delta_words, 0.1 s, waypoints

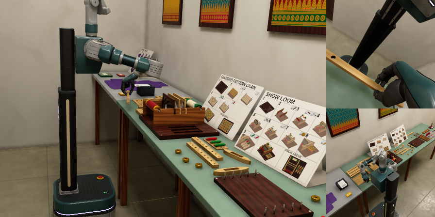R -214 472 2205, 0 100 0, -99 0 -14, 11, tips 15 33 124, 24 59 125, 6 59 125, -10 40 59, -21 40 54. Base. Camera 1348, 1 25 97, 100 -5 0

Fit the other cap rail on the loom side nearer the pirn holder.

R left 22 up 60 near 28 cw 16 close 11t501517495i498492497m500492496r500501498l500501499 B500501500
